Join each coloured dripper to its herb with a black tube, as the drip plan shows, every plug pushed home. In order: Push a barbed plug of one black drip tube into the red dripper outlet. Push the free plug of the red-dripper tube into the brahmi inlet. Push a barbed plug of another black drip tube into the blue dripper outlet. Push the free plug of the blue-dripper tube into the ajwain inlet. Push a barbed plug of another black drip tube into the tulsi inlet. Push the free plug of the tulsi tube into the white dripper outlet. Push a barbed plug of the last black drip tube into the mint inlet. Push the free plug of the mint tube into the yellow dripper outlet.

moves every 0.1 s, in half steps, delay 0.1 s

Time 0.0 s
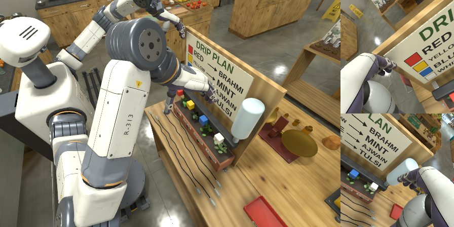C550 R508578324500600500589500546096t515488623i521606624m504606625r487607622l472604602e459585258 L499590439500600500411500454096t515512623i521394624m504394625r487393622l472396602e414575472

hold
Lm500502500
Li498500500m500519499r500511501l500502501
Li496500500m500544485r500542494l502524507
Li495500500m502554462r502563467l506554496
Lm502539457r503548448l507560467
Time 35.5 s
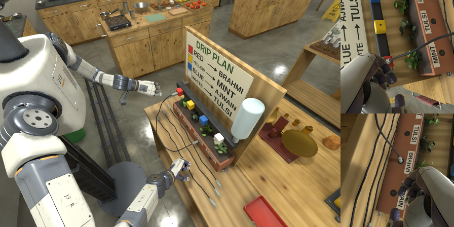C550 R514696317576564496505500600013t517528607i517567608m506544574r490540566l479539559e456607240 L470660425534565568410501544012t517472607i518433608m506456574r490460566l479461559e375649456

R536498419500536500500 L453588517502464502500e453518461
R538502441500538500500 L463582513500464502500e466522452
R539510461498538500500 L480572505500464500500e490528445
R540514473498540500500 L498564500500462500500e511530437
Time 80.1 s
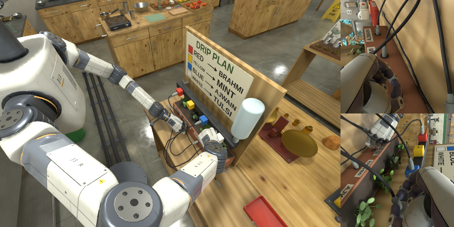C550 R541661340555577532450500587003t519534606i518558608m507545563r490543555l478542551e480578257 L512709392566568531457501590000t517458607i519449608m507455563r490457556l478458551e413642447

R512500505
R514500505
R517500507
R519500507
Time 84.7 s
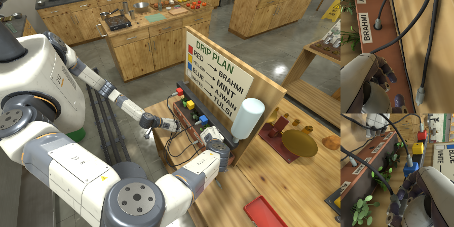C550 R543660341555577532450499587002t522535606i518559608m507545563r490543555l478542551e481578259 L498711400538566565414500551012t517472607i517434608m506457574r490460566l478460559e397656430

L491504511502470500500
L495504508502480500500
L498504506502490500500
L500502502500496500500
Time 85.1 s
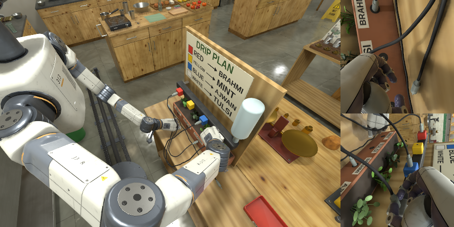C550 R543660341555577532450499587002t522535606i518559608m507545563r490543555l478542551e481578259 L495711402524564573405500532012t517472607i517434608m506457574r490460566l479461560e397658423

hold
hold
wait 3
L504502504
L506502504
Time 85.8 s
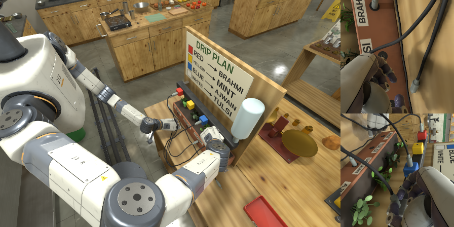C550 R543660341555577532450499587002t522535606i518559608m507545563r490543555l478542551e481578259 L495711403523564573405500530012t517472607i517434608m506457574r490460566l479461560e397658422

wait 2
L502502502
hold
L502506502
L502514500
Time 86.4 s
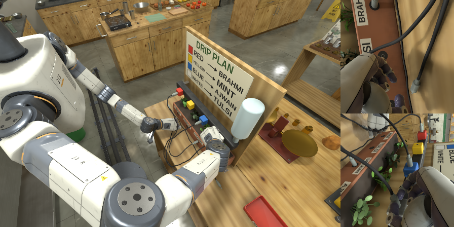C550 R543660341555577532450499587002t522535606i518559608m507545563r490543555l478542551e481578259 L495711403523564573405500530012t517472607i517434608m506457574r490460566l479461560e397658422

L502524500500498500500
L502530500
L500532500
L502528500
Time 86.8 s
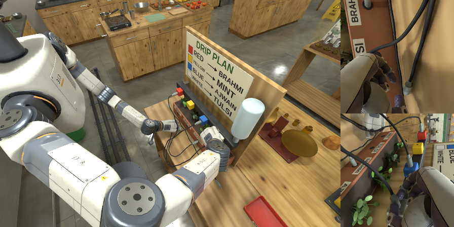C550 R543660341555577532450500587002t522535606i518559608m507545563r490543555l478542551e481578259 L495716403522564573404500529012t517472607i517434608m506457574r490460566l479461560e397658420

L502522500
L502516500
L502512502
L502506502
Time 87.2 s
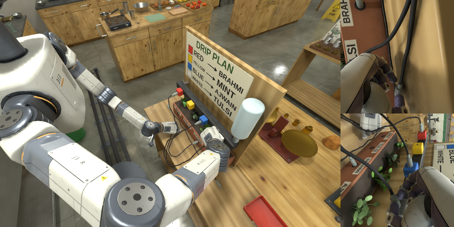C550 R543660341555577532450500587002t522535606i518559608m507545563r490543555l478542551e481578259 L495720403522564573404500529012t517472607i517434608m506457574r490460566l479461560e398658419

hold
hold
L502502500t500495500i500505500
L500504498
Li500505500
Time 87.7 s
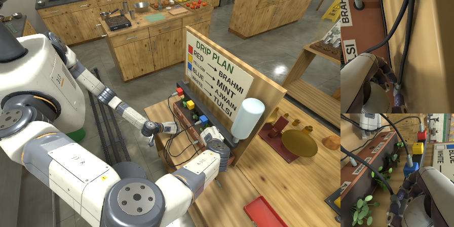C550 R543660341555577532450500587002t522535606i518559608m507545563r490543555l478542551e481578259 L495720403522564573404500529008t517470607i518436608m506457574r490460566l479461560e398658419

Li500505500
Lt500499500i500505500
Lt501498500i501505500
Lt501498498i501504498l500500499
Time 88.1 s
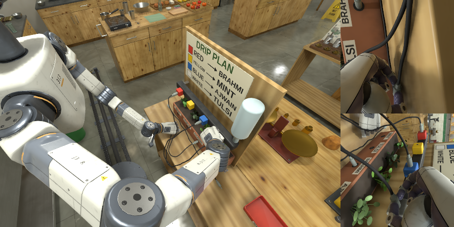C550 R543660341555577532450500587002t522535606i518559608m507545563r490543555l478542551e481578259 L495720403522564573404500529003t517467607i518441608m506457574r490460566l479461560e398658419

Lt501490495i502510494m500500497r500499498l500500498
Lt502483491i503516490r500500497l500500497
Lt502482490i504517489m500500497r500500497l501500497
Lm500500497r500500497
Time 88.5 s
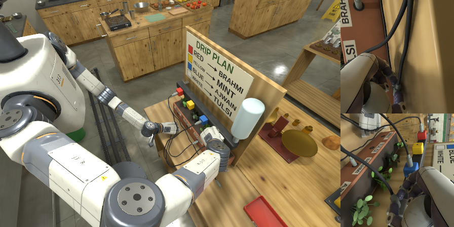C550 R543660341555577532450500587002t522535607i518559608m507545563r490543555l478542551e481578259 L495720403522564573404500529002t518467607i519442608m506456571r490460563l479461557e398658419

Lt502482489m500500497r500500497l501499498
Li504518489m500500497r500500497l500500498
L502498500m500500497r500500497l500500498
L498492498t502481489m500500497r500499497l500500498
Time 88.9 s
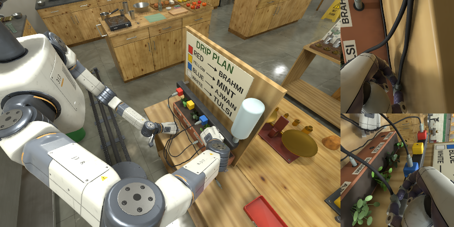C550 R543660341555577532450499587002t522535606i518559608m507545563r490543555l478542551e481578259 L495720403522564573404500529002t518467607i518442609m507456568r490460560l479461554e398658419

L494484494
L491476491500504500500i504518488m500500497l500499498
L493472488500512500500
L499476486500520500500m500499498r499499499l500499499
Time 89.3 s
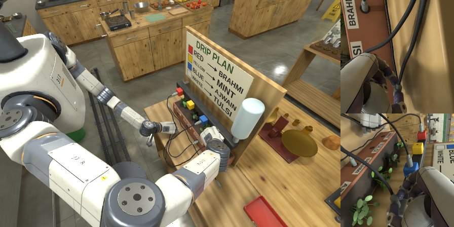C550 R543660341555577532450499587002t522535606i518559608m507545563r490543555l478542551e481578259 L493716401524564573405500531002t518467607i518443609m507456564r490459557l479460552e396658420

L507484483500526500500
L517490483500534500500
L521492482500538500500r500498499l500499499
L521494482500538500500e513486547
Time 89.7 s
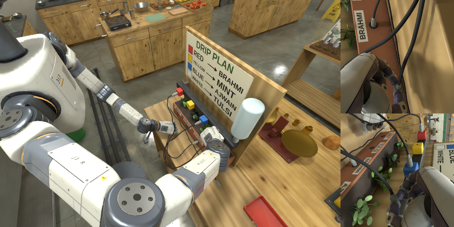C550 R543660341555577532450499587002t522535606i518559608m507545563r490543555l478542551e481578259 L495713397538564567413500549003t518467607i518443609m507455563r490459557l478459551e394658425

L521494482500538502500e517484547
L523494482500540502500e519482545
L523494484498540500500e519478543
L523494484498540500500
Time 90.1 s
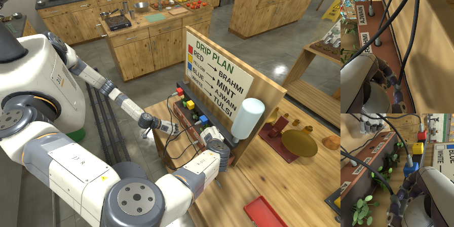C550 R543660341555577532450500587002t522535607i518559608m507545563r490543555l478542551e481578259 L500711393554564555429500570003t518467607i518443609m507455563r490457556l478458551e397655434

L523494486498538502500
L525496488498536502500
L528496494498530504500
L530498504496522506500
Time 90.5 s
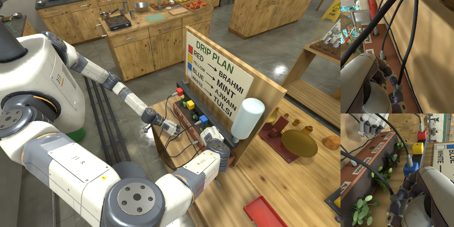C550 R543660341555577532450500587002t522535607i518559608m507545563r490543555l478542551e481578259 L504710389565565539449500586003t518467607i518443609m507455563r490457556l478458551e403650442

L529498508496514506500
L525500510496508506500
L517500509
hold
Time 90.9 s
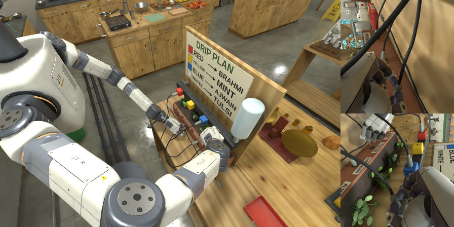C550 R543660341555577532450500587002t522535606i518559608m507545563r490543555l478542551e481578259 L509709390566568532456500590003t518467607i518443609m507455563r490457556l478458551e410644446

L502502502
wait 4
L502502500
hold
hold
L506502502
L512502503
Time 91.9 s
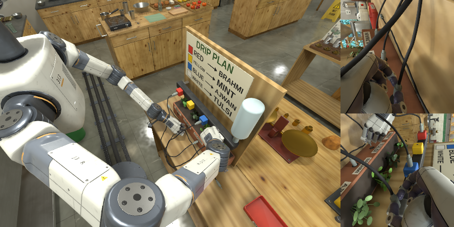C550 R543660341555577532450499587002t522535607i518559608m507545563r490543555l478542551e481578259 L509710391566568532457500590003t518467607i518443609m507455563r490457556l478458551e411643446

L519500507
L519500509
L515502509
L511502507
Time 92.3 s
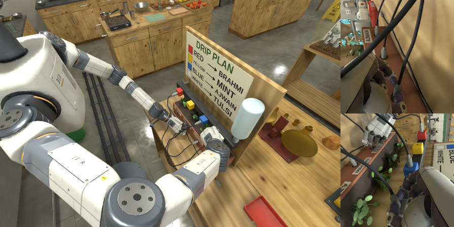C550 R543660341555577532450499587002t522535607i518559608m507545563r490543555l478542551e481578259 L512709392566568532457500590003t518467607i518443609m507455563r490457556l478458551e413642446

hold
L508502505
hold
hold
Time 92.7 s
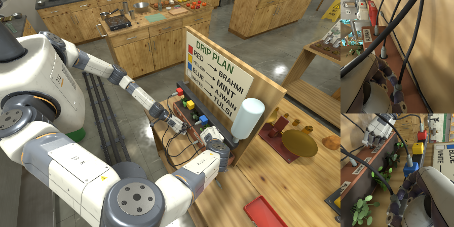C550 R543660341555577532450500587002t522535607i518559608m507545563r490543555l478542551e481578259 L512710392566568532457500590003t518467607i518443609m507455563r490457556l478458551e414642446

hold
Lt503474482i506524481
L509502507t503471479i506526478
L511502507
L513502509
L513500509i506527477
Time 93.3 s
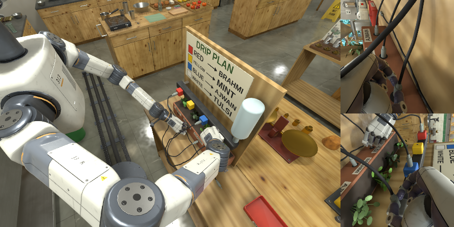C550 R543660341555577532450500587002t522535607i518559608m507545563r490543555l478542551e481578260 L512710392566568532457500590002t518466607i519442609m507455563r490457556l478458551e414642446

L515502511
L515502511
L515502513
L517502513
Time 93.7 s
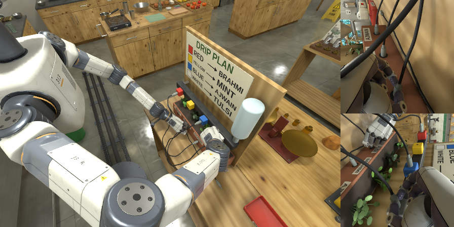C550 R543660341555577532450500587002t522535607i518559608m507545563r490543555l478542551e481578260 L513710393566568532457500590002t518466607i519442609m507455563r490457556l478458551e414641446

L519502515
L521502517
L521502519
L524502520
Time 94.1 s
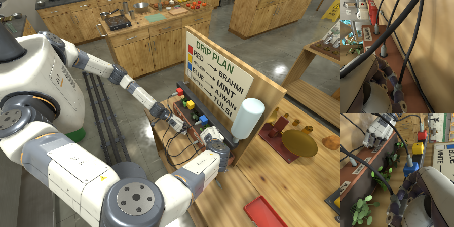C550 R543660341555577532450500587002t521535607i518559608m507545563r490543555l478542551e481578260 L514709393566568531457500590002t519466607i519442609m507455563r490457556l478458551e415641446

L524502520
Rt500525480i506474480 L528502522
Rt500522484i505477484m500500499r499501500 L521504519
Rt500523483i506476483 L523504518
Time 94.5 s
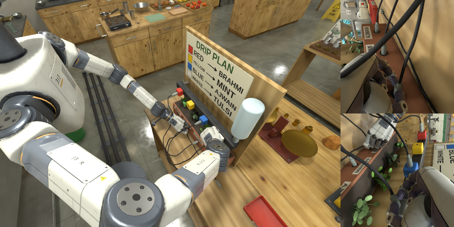C550 R543660341555577532450500587002t521535607i518559608m507545563r490543555l478542551e481578260 L515709393566568531457500590002t520466607i519442608m507455563r490457556l478458551e416640446

Rt500520486i505479486r500501499
Rt499516489i504483489m500501499l500501499 L517502513
Rt498513491i503486491l500500499 L511502507
Rt499515490i504484490 L510502505
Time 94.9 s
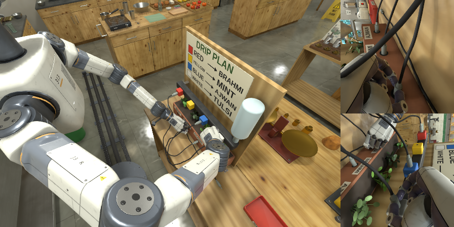C550 R543660341555577532450499587002t521535607i518558609m507546561r490544555l478543550e481578260 L515709393566568531457500590002t520466607i519442608m507455563r490457556l478458551e416640446

Rt499518489i504482489m500499501r500500501l500499501
Rt500521487i505480487 L510502505
Rt500523484i505478484
Rt501526482i506476482l501500500
R506504502t501528479i507474479 L508502503
R504504500 L504502502
R500502500 L502502502
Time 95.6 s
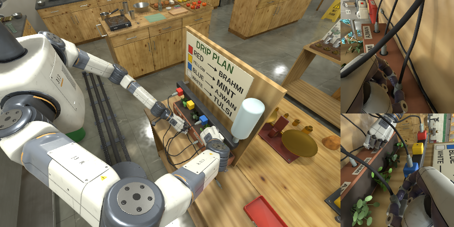C550 R543660341555577532450500587002t521534607i518558608m507545562r490544556l478542551e481578260 L515709393566568532457500590002t520466607i519442608m507455563r490457556l478458551e415640446

R496502498 L500502500
L498502498
R496502498t501524482i506476482
Rt500523483i505477483 Lt503471478
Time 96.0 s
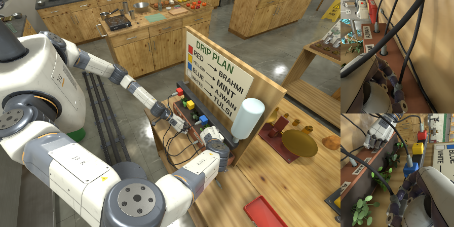C550 R543660341555577532450500587002t521535607i518558609m507545562r490544556l478542551e481578259 L515709393566568532457500590002t519466607i519442608m507455563r490457556l478458551e415641446

Rt501525481i506476481
Rt501528478i507474478
Rt501522485i505479485 Lt502477484i505522484
Rt500508496i502492496 Lt500491496i501509496
Rt500499500i500501500 Lt500501500i500499500
Rt500496500i499503500 Lt500503500i500497500
